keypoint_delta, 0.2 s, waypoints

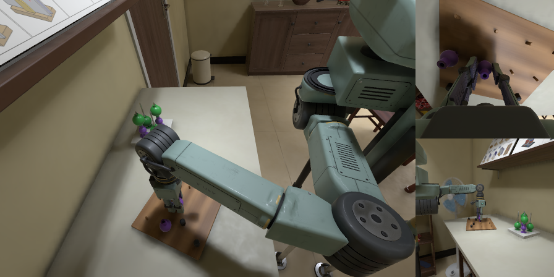R -112 534 258, 0 100 0, 11 0 99, 30. Base. Camera 583, -3 72 69, 100 4 0

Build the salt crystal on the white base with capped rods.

R500491500500500505500500495 B500500500
